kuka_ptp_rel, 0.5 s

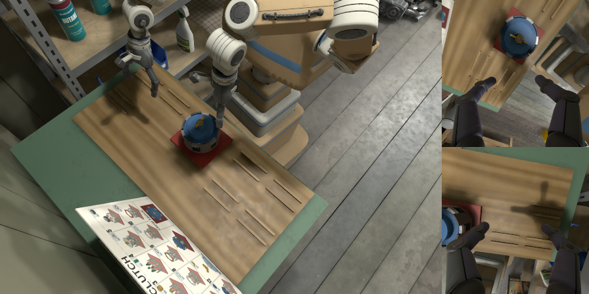R joints 127 6 -114 79 -68 24 -118, 500 -110 183, 25 6 -97, 22 -98 0, 93, tips 0 -55 146, 0 55 147. L joints 152 8 -132 97 -52 53 -144, 392 156 243, 1 0 -100, -76 -65 -1, 70, tips 0 43 146, 0 -43 147. Torso joints 399. Base. Camera 711 500 970, -30 -32 -90, -76 65 2

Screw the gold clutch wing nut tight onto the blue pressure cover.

END
